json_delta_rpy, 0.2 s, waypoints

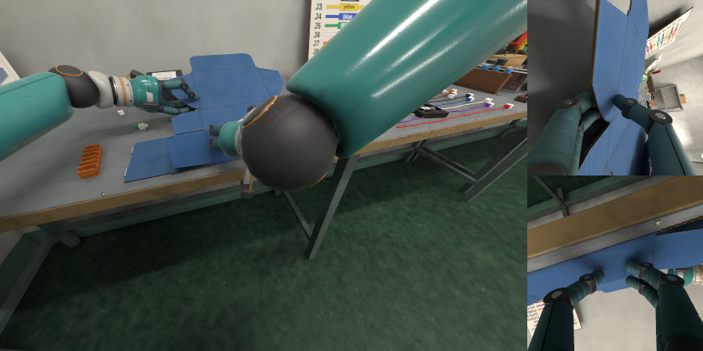R 496 91 839, 80 38 -47, -31 92 22, 29, tips 0 -24 145, 12 21 146, -12 23 146. L 677 257 852, 70 -64 -30, -11 -51 85, 0, tips 0 5 143, 12 -10 145, -12 -10 146. Base. Head 6 42. Camera 189 8 1022, 74 8 -67, 10 -99 0

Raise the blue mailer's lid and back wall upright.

{"right": {"position": {"x": 5.1, "y": 0.4, "z": -9.0}, "rotation": {"roll": -0.3, "pitch": 0.8, "yaw": -0.6}, "grip": 0.31, "thumb": {"thumb_x": 0.0, "thumb_y": -4.0, "thumb_z": 1.1}, "index": {"index_x": 0.0, "index_y": 11.6, "index_z": 3.5}, "middle": {"middle_x": 0.0, "middle_y": 0.2, "middle_z": 0.2}}, "left": {"position": {"x": -3.0, "y": -5.4, "z": 8.1}, "rotation": {"roll": 2.0, "pitch": -1.8, "yaw": -1.0}, "thumb": {"thumb_x": 0.0, "thumb_y": -8.8, "thumb_z": -4.9}, "index": {"index_x": 0.0, "index_y": 8.0, "index_z": -3.0}, "middle": {"middle_x": 0.0, "middle_y": 15.0, "middle_z": -7.0}}, "base": {"forward": 0.4, "left": -0.4, "turn_left": 0.0}, "head": {"pan": -0.2, "tilt": -1.0}}
